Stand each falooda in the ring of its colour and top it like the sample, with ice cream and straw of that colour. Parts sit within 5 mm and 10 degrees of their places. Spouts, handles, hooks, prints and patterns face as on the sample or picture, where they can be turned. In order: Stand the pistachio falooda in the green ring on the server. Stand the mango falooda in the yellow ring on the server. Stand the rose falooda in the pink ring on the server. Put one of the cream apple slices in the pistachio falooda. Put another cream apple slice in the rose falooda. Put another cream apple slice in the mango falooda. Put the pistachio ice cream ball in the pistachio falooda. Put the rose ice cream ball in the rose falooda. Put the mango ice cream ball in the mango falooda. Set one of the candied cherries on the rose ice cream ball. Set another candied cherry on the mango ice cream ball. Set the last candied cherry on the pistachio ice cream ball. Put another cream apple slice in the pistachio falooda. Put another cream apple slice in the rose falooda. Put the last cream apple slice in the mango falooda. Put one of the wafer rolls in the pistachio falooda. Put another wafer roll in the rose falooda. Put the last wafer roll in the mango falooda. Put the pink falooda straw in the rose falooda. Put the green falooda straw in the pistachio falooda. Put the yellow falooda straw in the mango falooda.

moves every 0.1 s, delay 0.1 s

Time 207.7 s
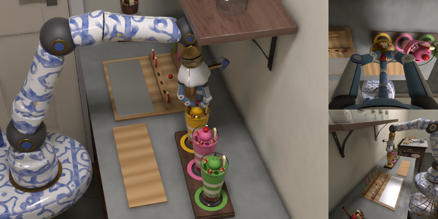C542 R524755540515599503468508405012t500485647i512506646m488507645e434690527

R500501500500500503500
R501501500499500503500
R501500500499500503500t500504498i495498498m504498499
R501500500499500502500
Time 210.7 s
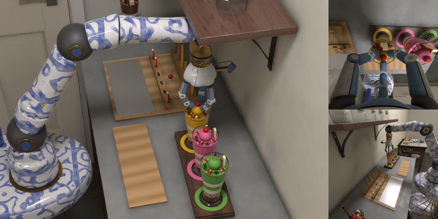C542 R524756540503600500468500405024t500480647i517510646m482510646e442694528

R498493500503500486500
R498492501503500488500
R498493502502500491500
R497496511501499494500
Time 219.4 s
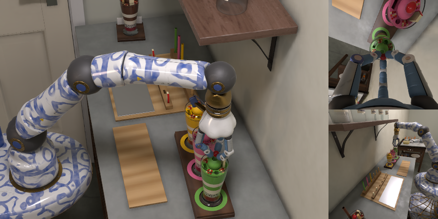C542 R533753487503600502599497514012t500486646i512507646m487507646e452703504

hold
hold
hold
R499501500499500500500
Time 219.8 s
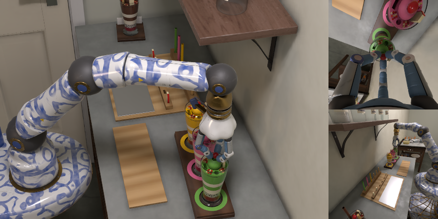C542 R533754487503600502599497514012t500486646i512507646m487507646e452703504

R498503501i497497499m506498497
R499504501
R499504501
R500503500
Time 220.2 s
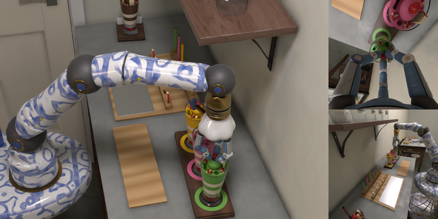C542 R532755487502600501599497514012t500486646i513507646m488507646e452702505

R500503500i495498497m504497497
hold
hold
hold
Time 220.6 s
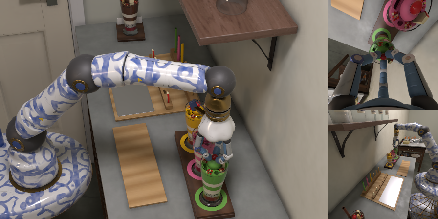C542 R532756487503600501599497514012t500486646i513507646m488508645e451702505

R500501500t500503499i496498499m503498499
R500502500t500501500i499499500m501499500
Rt500499500i501500500m499500500
Rt500499500i501501500m499501500
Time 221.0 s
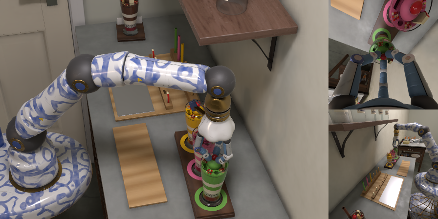C542 R532756487503600501599497514013t500486647i513507646m488508645e451702505

Rt500498500i502501500m498501500
Rt500497500i502502500m498502500
Rt500496500i503502500m496502501
Rt500496500
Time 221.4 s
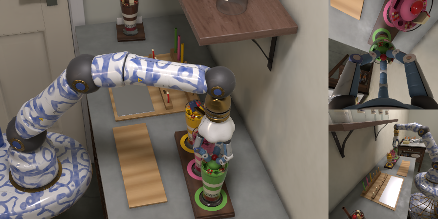C542 R532757487502600501599497514018t500483647i515508646m486509645e451702505

R500499500t500498500m496502501
R500493500500500499500t500499500m499501500
R499488501501500497500t500499500i501501500
R497486503502500491500m500499500
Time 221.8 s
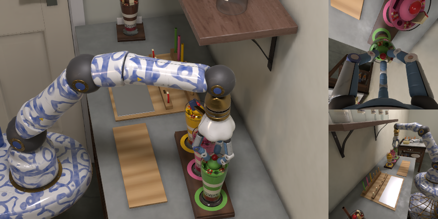C542 R532755488504600501599496514024t500480647i517509646m483511646e451702505

R495488507503500486500m499500501
R489487518503500485500
R484487529503500487500
R481489539502499493500
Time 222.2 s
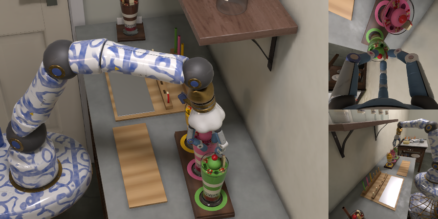C542 R529749493523597505596477514025t500479647i518510646m482511647e438693508

R480493545
R482498550499499501500
R483502552499499502500
R485506555500499502500
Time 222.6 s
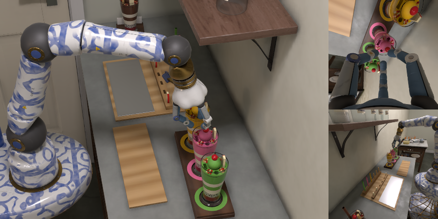C542 R521747514526596505595473515025t500479647i518510646m482511647e424687516

R486509558500499502500
R485510559499498504500
R485510559498498506500
R485513558498498508500
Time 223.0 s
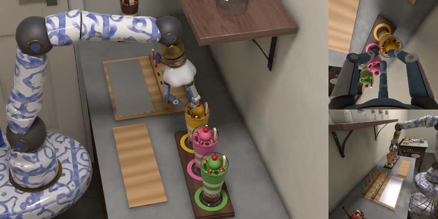C542 R515751539522597504596478517025t500479647i518510646m482511647e421686521

R484516558498499509500
R487521556499499507500
R490526554499498505500
R492531551
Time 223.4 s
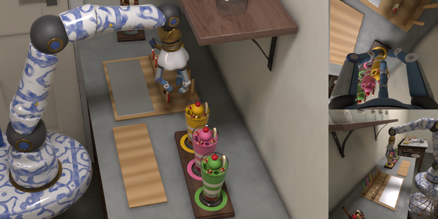C542 R509758562512599502597488519025t500479647i518510646m482511647e428688526

R494535549500499501500
R495538545500499502500
R497539538500499504500
R498534524500499505500
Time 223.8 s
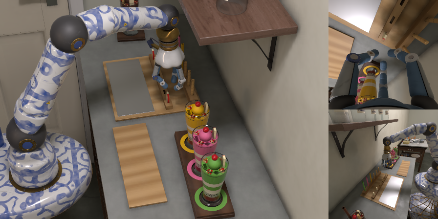C542 R506775585507600500597493521025t500479647i518510646m482511647e438693534

R498527511500500505500
R499515503500500503500
R499505501
R499500500
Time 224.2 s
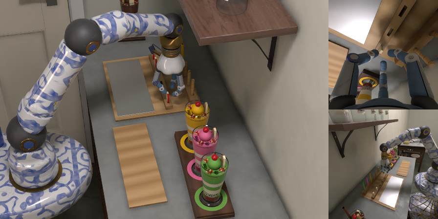C542 R505785590501600499598499522025t500479647i518510646m482511647e446698539

hold
hold
Rt500498500i498499500m501499500
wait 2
Ri498499500m501499500
Rm501499500
Rm501499500
Ri498499500m502499500
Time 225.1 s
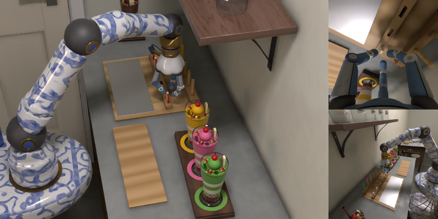C542 R505785590501600500598499522023t500477647i515508646m484509647e446698539

R500500500
hold
Ri498499500m502499500
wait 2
R499505500i498499500m502499500
R498510501500499501500i498499500m502499500e506503498
R499511501i498499500m502499500
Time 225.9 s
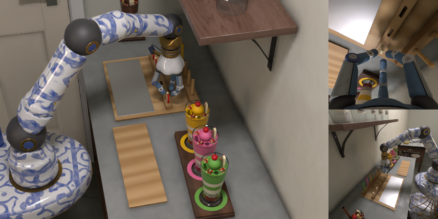C542 R505786590501600500598499522019t500477647i512507646m486508647e446698539

R500510499m502499500
Rm502499500
R499501500
hold
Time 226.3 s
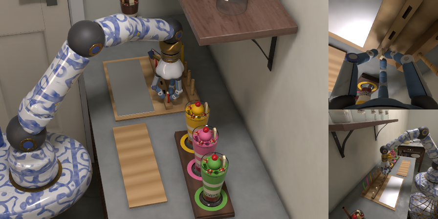C542 R505790590500600499597500523016t500477647i511506646m489507647e448700539

hold
Rt500502501i498499500m502499500
Rt500503500
Rt500503500
Rt500503500
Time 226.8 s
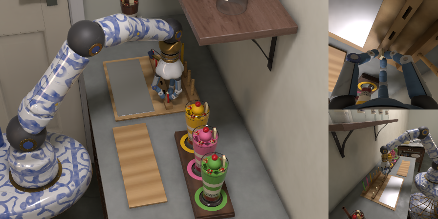C542 R505790590501600500597500523012t500479647i509505647m491505647e448699539

Rt500503500
Rt500503500
Rt500504500
Rt500504499
Rt500505499
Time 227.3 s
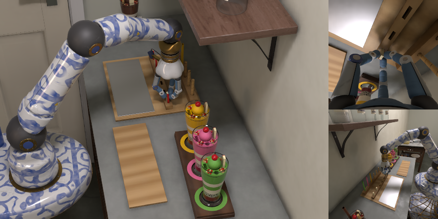C542 R505790590501600500597500523008t500483647i509505646m491505647e448699539

Rt500505499
hold
Ri500499500m501498499
R500498500i500498500m501497499
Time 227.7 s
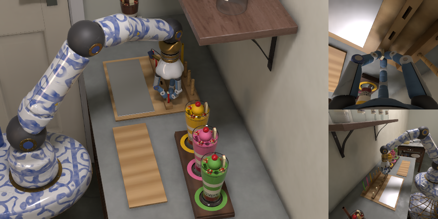C542 R505790590501600500597500523007t500487647i509506647m491506647e448699539

R500491500i499497500m501496499
R500483498i499496500m501495499
R499478491500500499500m501496498
R498476483500500498500
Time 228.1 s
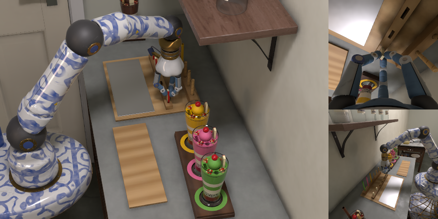C542 R505786590501600500597499523006t500486647i508505647m491505647e447699538

R496472468501500497500
R496469456501501497500
R496468448500502497500
R497470445500502498500
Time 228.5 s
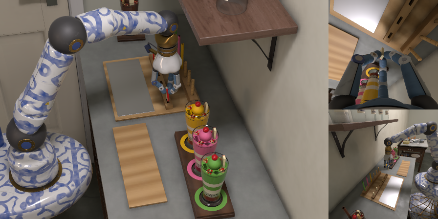C542 R503774577505600501597495522006t500486648i508505648m491504646e436691531

R502473443500502499500
R508476440500502500500
R510477441500502500500
R510476441500502499500
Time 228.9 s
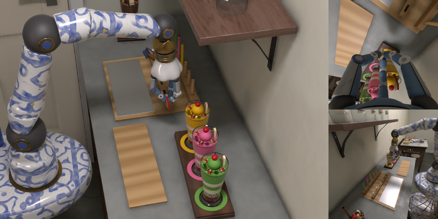C542 R504762552508600502598492519006t500486648i508505648m491504646e423686524

R510476441500502497500
R511477442500503497500
R513477442500503497500
R515480442500502497500
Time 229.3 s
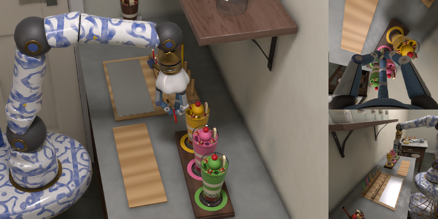C542 R508751526511599502598489515006t500486648i508505648m491504646e420685520

R518484442500502497500
R522488444500502497500
R527495450
R529502458499501501500
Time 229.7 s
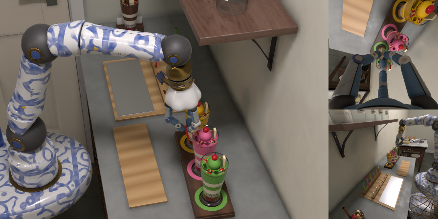C542 R516744501515599503598485512006t500486648i508505648m491504646e427688514

R526507471498501507500
R520509482497501511500
R512510492497500510500
R505509498497500508500
